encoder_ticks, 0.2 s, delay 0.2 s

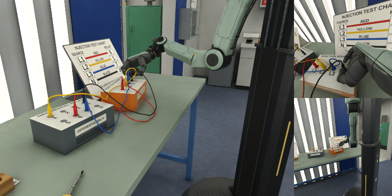R joints 51 8 95 53 -85 -8, 529 -213 114, 25 70 -67, 93 -38 -4, 12, tips 22 34 128, 23 79 130, 8 52 87, -13 49 78. Torso joints 754. Base. Camera 584 905 400, -11 -93 -34, -99 12 0
2631,2137,3128,2653,1081,1962,12,22,34,128,23,79,130,8,52,87,-13,49,78,754,0,0,2048

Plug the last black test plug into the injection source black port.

2676,2156,3216,2671,998,2021,31,21,21,131,22,91,132,8,52,89,-13,48,79,754,0,0,2048
